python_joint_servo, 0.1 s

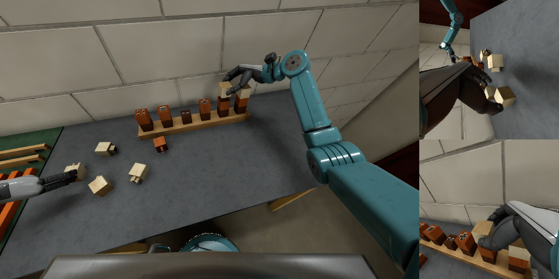R joints 61 15 -19 76 66 -73 25, 639 -67 160, -17 75 -64, 97 24 3, 34, tips 15 22 124, 21 71 125, 4 71 125. L joints 102 127 -109 126 126 -42 -119, 324 440 67, 63 11 -76, -18 98 0, 59, tips 15 -10 124, 21 -84 125, 4 -84 125. Torso joints 252. Base. Camera 165 0 459, 61 0 -79, 0 -100 0
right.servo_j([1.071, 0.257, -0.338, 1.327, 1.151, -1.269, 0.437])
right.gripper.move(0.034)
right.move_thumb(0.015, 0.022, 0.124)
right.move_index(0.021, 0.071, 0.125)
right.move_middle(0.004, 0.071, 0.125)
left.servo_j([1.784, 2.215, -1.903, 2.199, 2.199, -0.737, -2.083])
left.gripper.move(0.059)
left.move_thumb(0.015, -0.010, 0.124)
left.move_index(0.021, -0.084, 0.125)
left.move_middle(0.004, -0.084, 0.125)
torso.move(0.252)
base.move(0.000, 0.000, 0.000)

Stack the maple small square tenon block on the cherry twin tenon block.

right.servo_j([1.073, 0.257, -0.343, 1.321, 1.147, -1.273, 0.439])
right.gripper.move(0.019)
right.move_thumb(0.016, 0.048, 0.116)
right.move_index(0.020, 0.055, 0.121)
right.move_middle(0.004, 0.061, 0.122)
